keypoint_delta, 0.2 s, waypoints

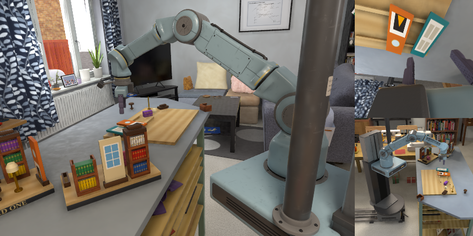R -236 261 978, -6 100 3, 10 4 -99, 69. Camera 393, -1 32 95, 100 4 0

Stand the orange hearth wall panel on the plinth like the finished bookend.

R495513529514500503485500502
